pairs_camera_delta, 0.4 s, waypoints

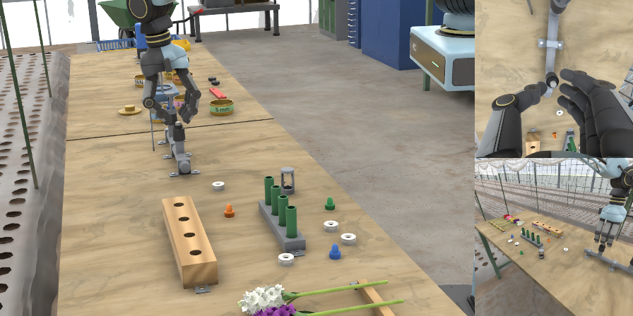R -151 -110 1766, 19 91 37, 95 -27 17, 23, tips 0 -25 176, 30 19 178, 0 21 178, -30 19 178. Camera 604, -5 -94 -33

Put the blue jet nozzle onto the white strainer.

position x=+33 y=-5 z=-61 rotation rx=-0.2 ry=-3.5 rz=-1.1 grip=+5 thumb thumb_x=+0 thumb_y=-1 thumb_z=+0 index index_x=+0 index_y=+5 index_z=+1 middle middle_x=+0 middle_y=+4 middle_z=+0 ring ring_x=+0 ring_y=+6 ring_z=+1
